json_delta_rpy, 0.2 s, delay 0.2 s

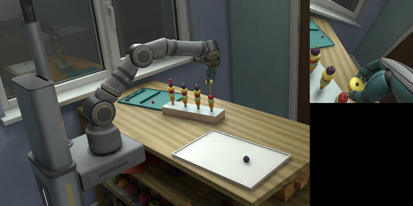R 631 -22 204, -7 20 -98, 89 46 4, 25, tips 13 19 104, 20 57 105, 5 56 105. Base. Camera -477 -1148 746, 53 76 -37, 79 -61 -12

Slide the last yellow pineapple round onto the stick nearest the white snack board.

{"arm": {"position": {"x": 0.9, "y": 0.3, "z": -5.7}, "grip": 0.13, "middle": {"middle_x": 1.1, "middle_y": 0.2, "middle_z": -0.2}}}
